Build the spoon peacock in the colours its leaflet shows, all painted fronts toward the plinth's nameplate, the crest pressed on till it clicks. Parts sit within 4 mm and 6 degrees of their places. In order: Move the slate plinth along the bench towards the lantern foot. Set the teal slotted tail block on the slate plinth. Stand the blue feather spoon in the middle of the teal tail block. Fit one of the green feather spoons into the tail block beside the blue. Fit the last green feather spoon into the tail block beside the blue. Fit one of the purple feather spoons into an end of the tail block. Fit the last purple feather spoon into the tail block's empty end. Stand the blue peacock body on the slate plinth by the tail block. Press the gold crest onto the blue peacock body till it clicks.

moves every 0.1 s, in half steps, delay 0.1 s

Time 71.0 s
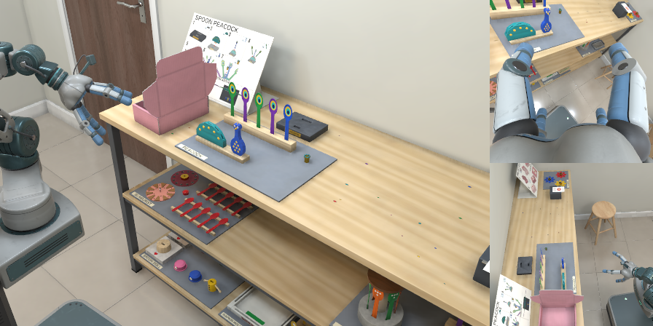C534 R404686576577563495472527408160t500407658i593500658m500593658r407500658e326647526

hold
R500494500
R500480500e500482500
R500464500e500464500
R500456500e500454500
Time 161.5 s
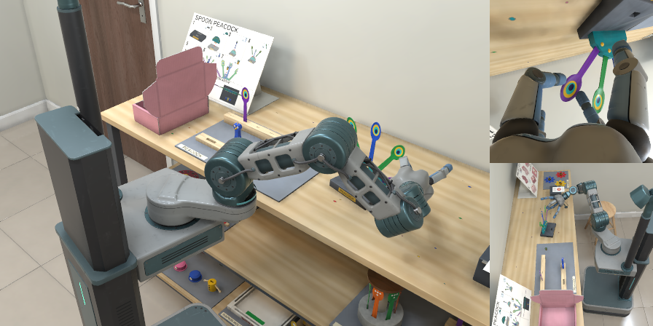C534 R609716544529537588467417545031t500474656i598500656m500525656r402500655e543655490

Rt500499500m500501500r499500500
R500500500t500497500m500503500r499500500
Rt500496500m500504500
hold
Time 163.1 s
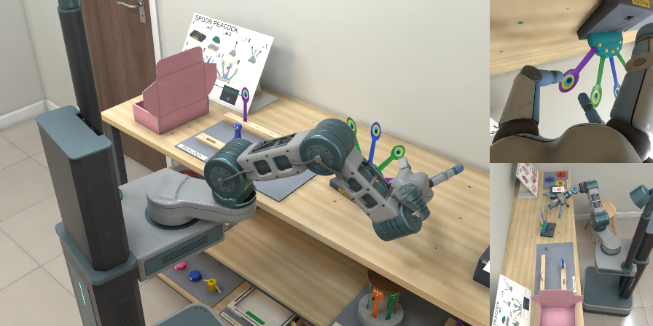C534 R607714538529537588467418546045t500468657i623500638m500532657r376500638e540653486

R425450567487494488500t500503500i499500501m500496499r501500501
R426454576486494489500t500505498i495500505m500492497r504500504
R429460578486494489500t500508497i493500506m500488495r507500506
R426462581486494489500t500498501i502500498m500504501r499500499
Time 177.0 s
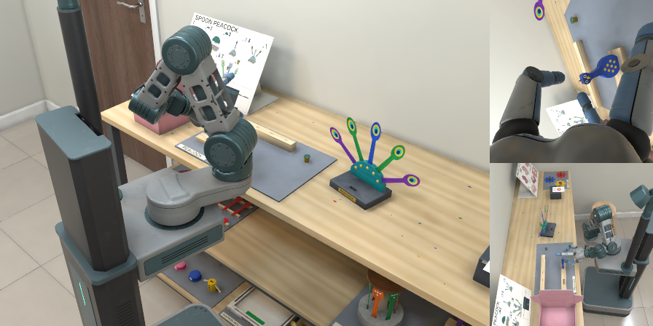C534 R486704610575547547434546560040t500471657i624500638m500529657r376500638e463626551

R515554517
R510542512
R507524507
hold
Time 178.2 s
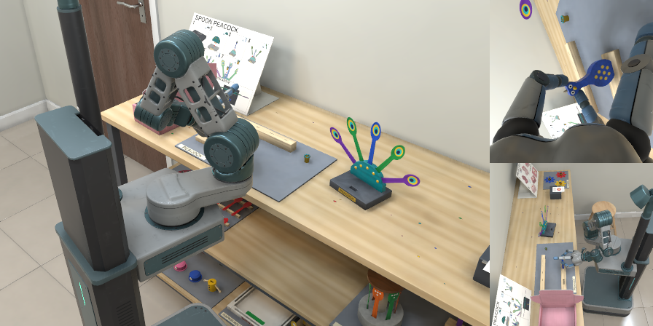C534 R489715613575547547434546560022t500480658i624500638m500521658r376500638e457631555

Rt500504497i495500505m500492495r505500505
Rt500506498i493500506m500490496r507500506
Ri493500505m500491497r507500505
Ri493500505r507500505
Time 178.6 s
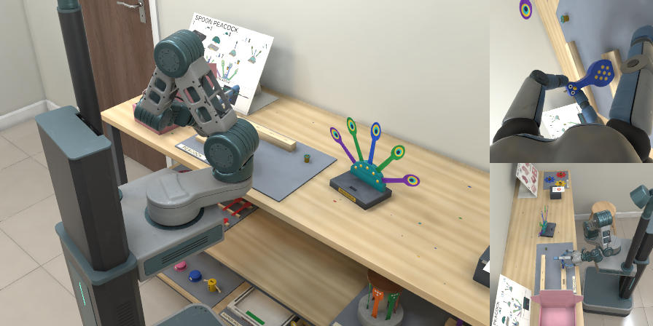C534 R489715613575547547434546559021t500480657i619500643m500520657r381500643e457631555

Ri493500505r507500505
Rt500505497i493500505r507500505
R500494500t500507497i493500505m500489495r507500505
R500470500t500512494i493500505m500482490r507500505
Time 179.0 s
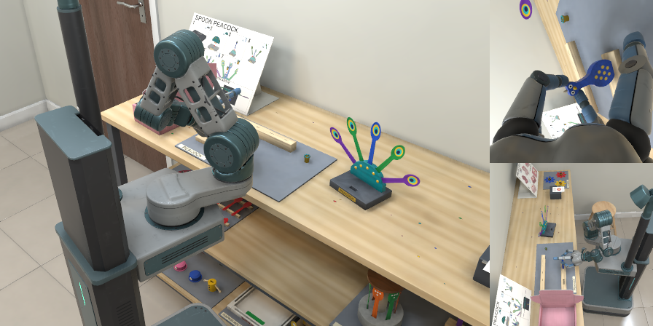C534 R489715613575547547434546559021t500480657i611500649m500520658r389500649e457631555

R504444498t500515492i493500504m500475486r507500504
R534440493t500515492
R569454488500504500500
R596476483500506500500i496500502r504500502e561486462
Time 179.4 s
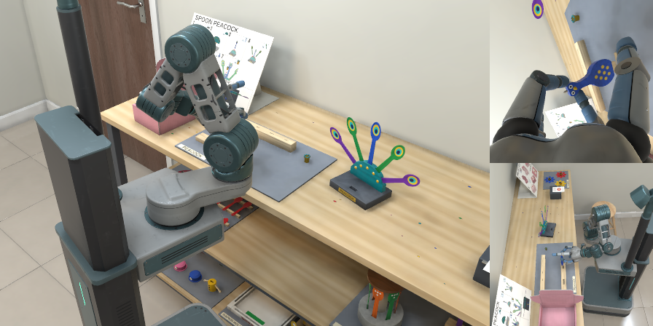C534 R494705613575547547434546559020t500481657i603500653m500520657r397500653e465626552

R604492477500506500500i495500502r505500502e550498453
R605500467501506499500e540500447
R604502460501506499500e534500444
R599502453500506500500e528500438
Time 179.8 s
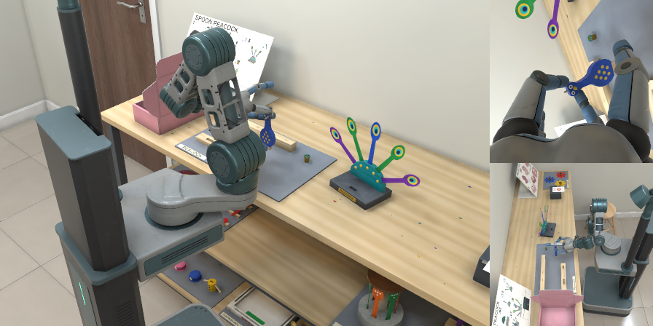C534 R516703607577547543437546562019t500481657i598500655m500520657r402500655e477624543

R596502445500508500500e525498438
R595502441500508500500e522498441
R595504441500506500500e521498446
R596502439501506499500e517498450
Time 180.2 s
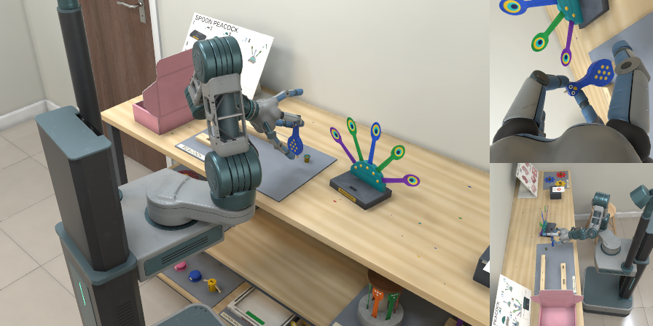C534 R536704596579547538441546566019t500481657i598500655m500520657r402500655e482624531

R593502439500506500500e514498453
R589502435501508501500e511498453
R586502430501508501500e509500453
R577502419500506500500e504500449
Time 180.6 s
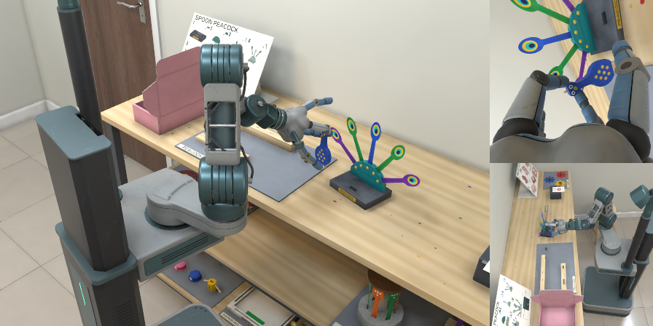C534 R556704582581547534444546569019t500481657i598500655m500520657r402500655e485623521

R568502416500506500500e500500450
R563508430501506499500
R558514453
R545522485500502500500
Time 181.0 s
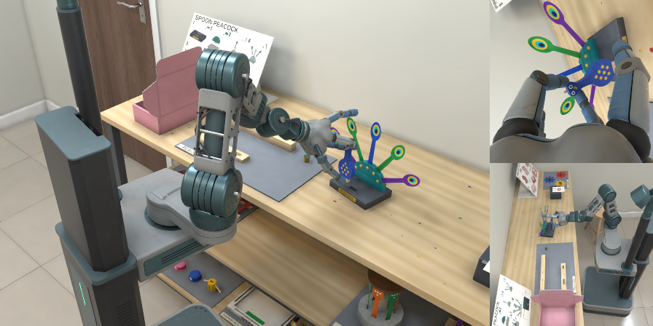C534 R570705566583547531448546571019t500481657i598500655m500520657r402500655e486624512

R527526503
R512518508
hold
hold
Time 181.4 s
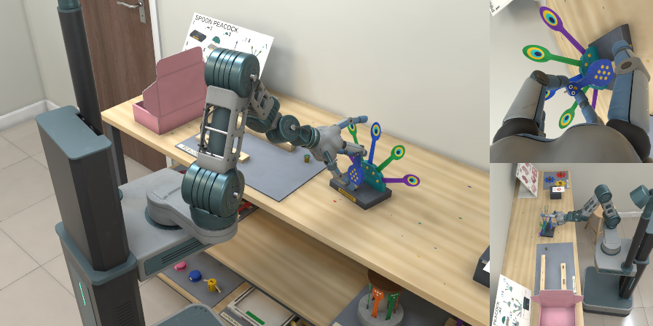C534 R576710566583547530448546572019t500481657i598500655m500520657r402500655e491625515

hold
hold
hold
R500506500500498503500
R500508500500496506500
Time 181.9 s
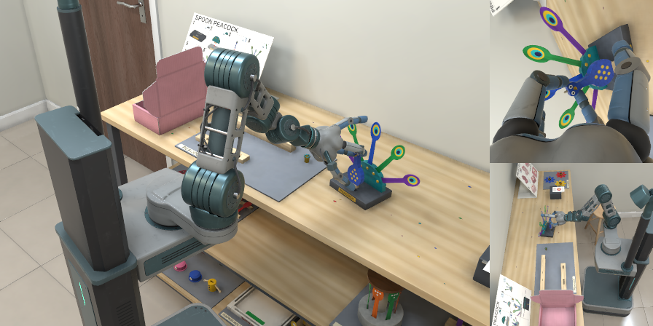C534 R576710566583547530448546572019t500481657i598500655m500520657r402500655e491625516

R500506500502496504500
hold
hold
hold
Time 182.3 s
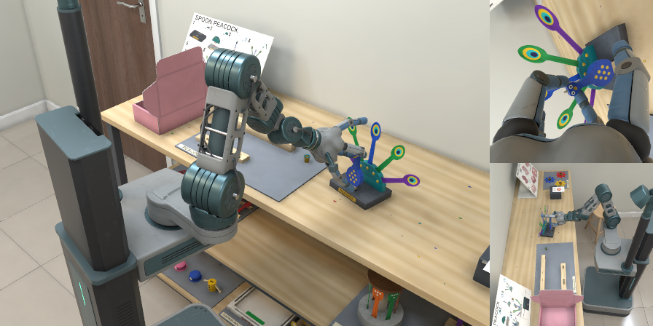C534 R575711566581549532445545571019t500481657i598500655m500520657r402500655e491625514

hold
R500504500
R500508500
R500510500
R500510500
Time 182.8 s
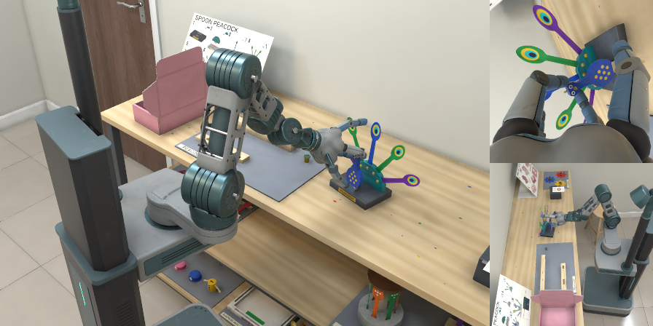C534 R576712566581549532445544571019t500481657i598500655m500520657r402500655e492625515

R500510500
R500510500t500514493i499500501m500475485
R500510500
R500508500
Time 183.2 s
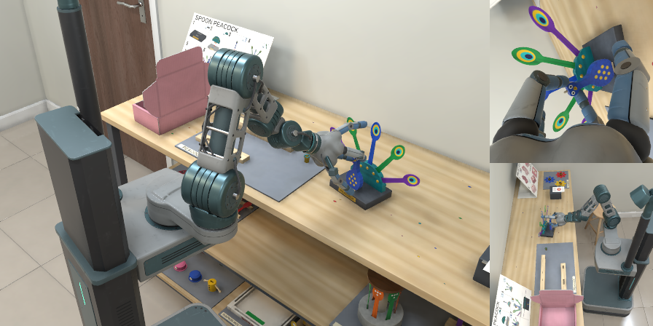C534 R576714566581549532445545571019t500481657i598500656m500520657r402500655e493626517

R500504500
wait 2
Rt500507497m500487494
Rt500501500m500501500
Rt500498500m500502500
R500502500t500496500m500504500
Rt500491500i508500496m500508500r492500496
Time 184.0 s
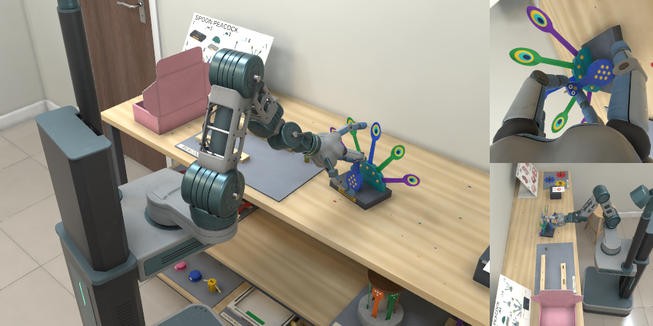C534 R576715566581548532445545571023t500480657i597500656m500522658r402500655e493626518

Rt500491500i515500492m500508500r486500492
Rt500494500i518500489m500505500r481500488
Rt500498500i517500488r483500489
Ri512500491r487500491
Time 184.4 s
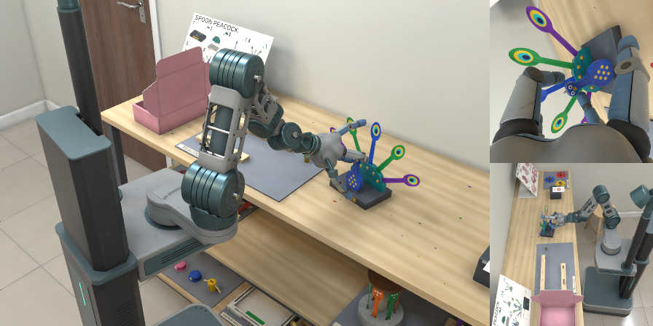C534 R576715566581549532445544571040t500470657i609500650m500529658r390500649e493626518

Ri509500492
Ri506500495r496500496
hold
hold
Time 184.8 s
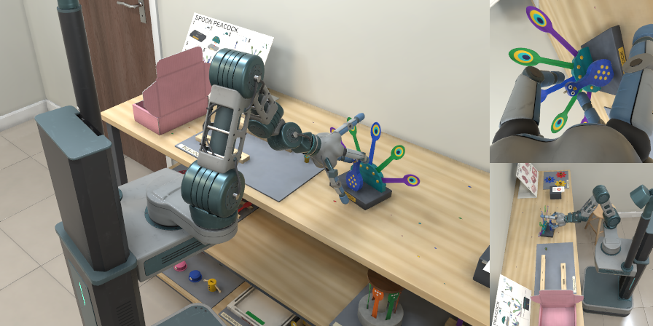C534 R576715566581549532445544571040t500470657i622500640m500529658r378500640e493626518

R477486489r499500499e472496474
R454470481e452488455
R444458480e448482448
R453462489499500501500
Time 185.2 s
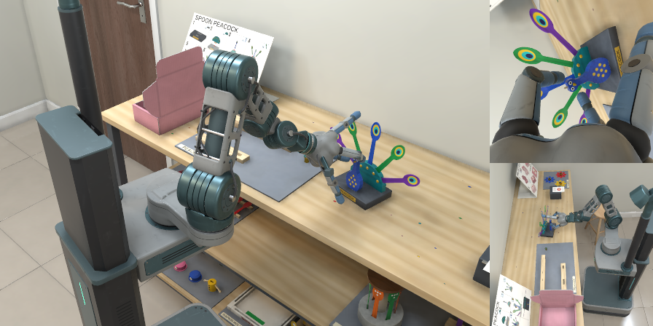C534 R571712564581548532445545571040t500470657i624500638m500529658r376500639e488625513

R469466495499500504500
R482470499497500506500
R493482502
hold
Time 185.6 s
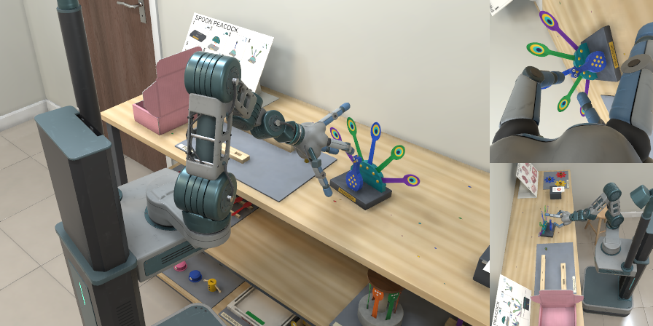C534 R563705563580551532444544570040t500470657i624500638m500529658r376500638e481622504

hold
R500500500
Rm500501500
Rt500491503i496500503m500509503r504500503
Rt500470506i486500510m500530505r513500510
Rt500454504i477500516m500550503r523500516
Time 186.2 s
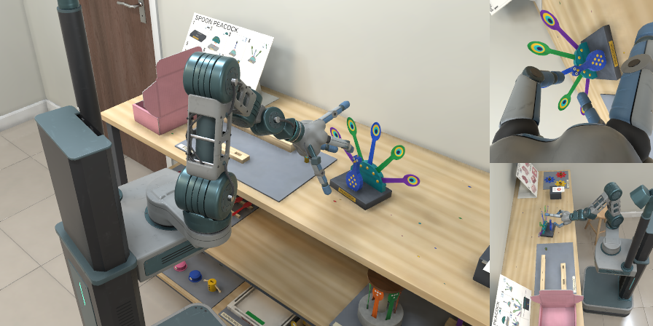C534 R563704563580551532444544570043t500469658i623500639m500531658r377500639e481622503

Rt500448497i475500515m500554497r526500515
Rt500464494i481500510m500539494
Ri489500505m500521495r511500505
hold
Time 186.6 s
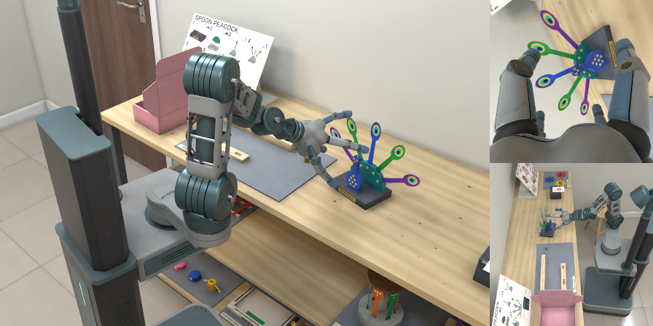C534 R563704563580551532444544570154t500412659i598500655m500585660r402500655e481622503

hold
R492506512497502509500t500506500i492500501m500494500r507500501
R484512523495502517500t500512500i487500500m500488500r512500500
R480516527495502520500t500512500i488500500m500489500r512500500
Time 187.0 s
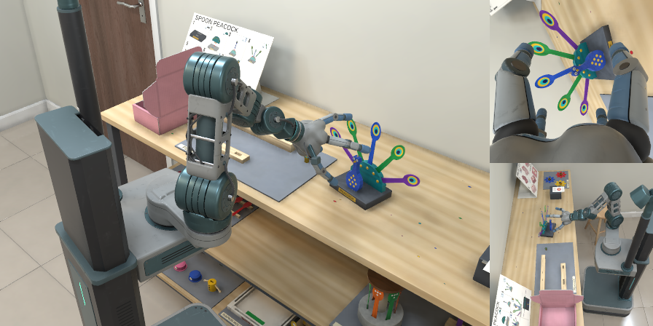C534 R562705564579553531443543570160t500408658i592500657m500592658r408500658e481622503

R480516527495500520500t500511500i489500500m500490500r510500500
R479516525492500520500t500511500i488500500m500489500r511500500
R480516527492500520500t500511500i488500500m500489500r511500500
R481514526492502520500t500511500i489500500m500490500r510500500
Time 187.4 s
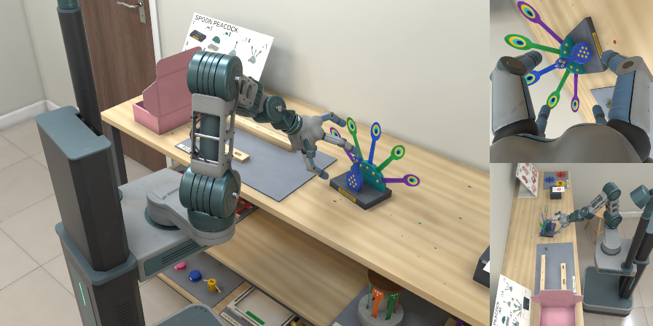C534 R558708569570565528438538569135t500424658i577500658m500578658r422500658e483622505

R481514526494502521500t500511500i489500500m500490500r510500500
R482516527494500521500t500511500i488500500m500490500r511500500
R482516530494500521500t500511500i489500500m500490500r511500500
R484516532493500519500t500512500i488500500m500490500r511500500
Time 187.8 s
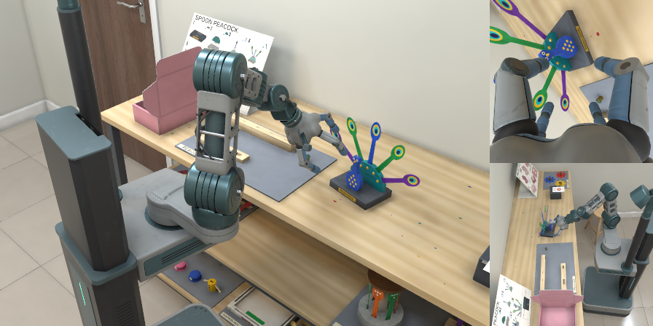C534 R554712575560576524433531568109t500438658i564500658m500566658r434500658e486622509

R487516531493502519500t500512500i488500500m500489500r511500500
R488518533494502521500t500512500i488500500m500489500r511500500
R490516534494500521500t500512500i488500500m500488500r512500500
R490516534492500520500t500513500i487500500m500488500r513500500
